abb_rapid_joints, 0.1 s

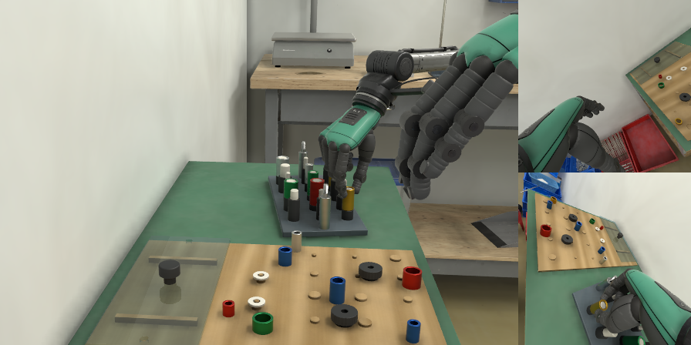R joints 129 88 -113 126 95 -54 -5, 461 -258 887, 0 0 -100, 75 66 0, 7, tips 15 32 124, 16 63 126, 7 45 65, -10 42 57, -21 41 52. L joints 108 79 -52 122 88 -99 41, 440 295 1094, 0 1 -100, -100 1 0, 96, tips 15 12 123, 21 -106 124, 4 -106 125, -13 -107 122, -28 -104 102. Torso joints 161. Base. Camera 603 702 1227, 1 -95 -31, -100 -1 1
T_ROB_R: MoveAbsJ [128.9,88.5,-113.4,125.8,94.6,-54.5,-4.7], vmax, fine, tool0;
T_ROB_R: g_MoveTo 6.8;
T_ROB_R: Set_thumb [15.5,32.1,124.2];
T_ROB_R: Set_index [15.7,63.0,125.6];
T_ROB_R: Set_middle [6.9,44.8,65.0];
T_ROB_R: Set_ring [-10.2,42.0,57.3];
T_ROB_R: Set_little [-21.5,41.1,51.9];
T_ROB_L: MoveAbsJ [108.0,78.6,-51.9,122.4,88.2,-98.6,41.1], vmax, fine, tool0;
T_ROB_L: g_MoveTo 96.0;
T_ROB_L: Set_thumb [15.1,12.0,123.1];
T_ROB_L: Set_index [21.1,-105.7,124.2];
T_ROB_L: Set_middle [4.0,-106.2,125.3];
T_ROB_L: Set_ring [-12.5,-106.9,121.5];
T_ROB_L: Set_little [-28.1,-104.4,102.2];
Set_torso [161.3];
Set_base [0.0,0.0,0.0];

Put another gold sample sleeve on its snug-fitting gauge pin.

T_ROB_R: MoveAbsJ [128.7,88.5,-113.5,125.8,94.3,-54.1,-4.8], vmax, fine, tool0;
T_ROB_R: g_MoveTo 0.0;
T_ROB_R: Set_thumb [16.2,37.6,122.9];
T_ROB_R: Set_index [16.4,57.2,124.2];
T_ROB_R: Set_middle [6.8,44.9,64.6];
T_ROB_R: Set_ring [-10.3,42.0,57.2];
T_ROB_R: Set_little [-21.5,41.9,51.3];
Set_base [0.0,0.1,0.0];
